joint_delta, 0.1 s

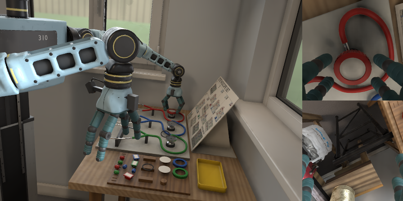R joints 81 17 -67 75 -104 107 144, 535 -69 244, 0 0 -100, 0 100 0, 112, tips 19 -66 131, 19 66 131, -19 66 131, -19 -66 131. L joints 4 89 -35 52 -70 65 -32, 287 719 50, 0 0 -100, 99 17 0, 54, tips 19 35 131, 19 -35 131, -19 -35 131, -19 35 131. Torso joints 754. Base. Camera 868 -474 522, -49 81 -31, 83 54 9

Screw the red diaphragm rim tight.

L507496501497492506860501i500500500m500499500r500501500 B500500500
